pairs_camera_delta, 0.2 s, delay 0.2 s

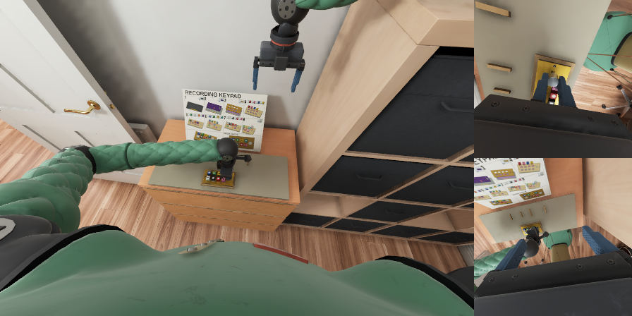R 118 -229 557, 0 55 84, 100 8 -5, 110. L -39 81 825, 0 54 84, -12 83 -54, 20. Camera 804, 0 -54 -84

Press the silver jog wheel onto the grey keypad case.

R: position x=+0 y=+0 z=+0 rotation rx=+0.1 ry=+0.0 rz=+0.0 | L: position x=+1 y=+1 z=+1 rotation rx=+0.5 ry=+0.3 rz=+0.4 grip=-10
